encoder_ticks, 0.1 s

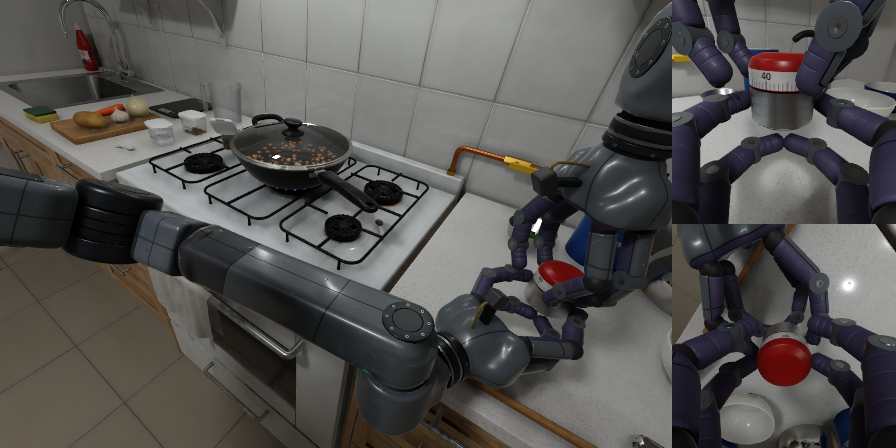R joints 115 60 -114 79 -78 90 154, 652 -369 1071, 0 0 -100, 74 67 0, 47, tips 22 -33 176, 22 33 176, -22 37 177, -22 -37 177. L joints 56 -6 -84 82 148 57 -5, 658 -383 1010, 88 -47 0, -47 -88 0, 59, tips 22 37 176, 22 -41 177, -22 -8 168, -22 9 169. Torso joints 647. Camera 224 -290 1352, 69 43 -58, 57 -82 8
3354,2734,750,2951,1165,3073,3804,47,22,-33,176,22,33,176,-22,37,177,-22,-37,177,2689,1981,1095,2979,3728,2692,1996,59,22,37,176,22,-41,177,-22,-8,168,-22,9,169,647

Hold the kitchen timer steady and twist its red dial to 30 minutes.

3355,2734,750,2952,1163,3074,3806,48,22,-33,176,22,33,176,-22,-7,159,-22,7,160,2688,1981,1095,2980,3727,2694,1997,63,22,39,175,22,-45,176,-22,-12,168,-22,13,169,647
